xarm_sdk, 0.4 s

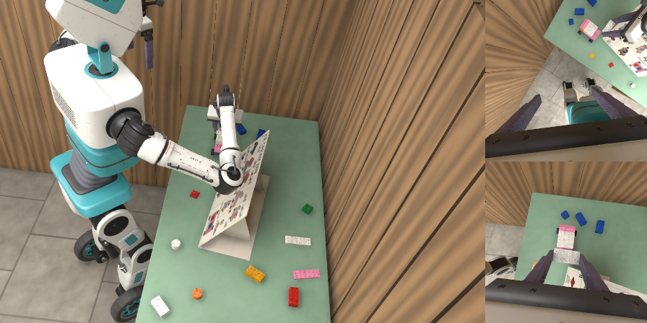R 495 -118 919, 28 29 -92, 72 -70 0, 63. L 272 137 1195, 0 0 -100, 0 -100 0, 128. Base. Camera -368 -1122 2182, 48 48 -74, 79 -61 11
right.set_servo_cartesian([494.6, -118.3, 918.9, 179.9, -23.6, 45.9])
right.set_gripper_position(416)
left.set_servo_cartesian([272.3, 137.2, 1195.1, 179.9, 0.0, 0.1])
left.set_gripper_position(850)
base.move(0.0, 0.0, 0.0)

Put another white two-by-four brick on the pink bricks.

right.set_servo_cartesian([508.6, -97.9, 844.5, 180.2, -24.0, 46.3])
right.set_gripper_position(349)
base.move(0.0, -0.1, 0.0)
